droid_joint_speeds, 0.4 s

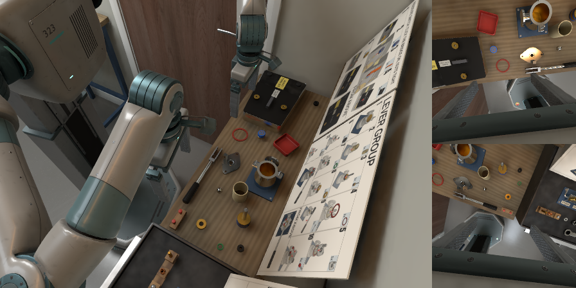R joints 75 44 -60 128 -87 112 -99, 476 -216 308, 0 0 -100, 0 -100 0, 128. L joints 112 28 -128 110 100 -59 61, 563 150 207, 0 0 -100, -20 -98 0, 128. Torso joints 836. Base. Camera 661 -497 903, -16 54 -83, 96 29 0

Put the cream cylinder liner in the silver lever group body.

[0.07, -0.08, -0.37, -0.21, -0.21, -0.27, -0.02, 0.31, 0.00, 0.00, 0.00, -0.01, 0.00, 0.00, -0.01, 0.00, 0.000, 0.000, 0.000, 0.000]
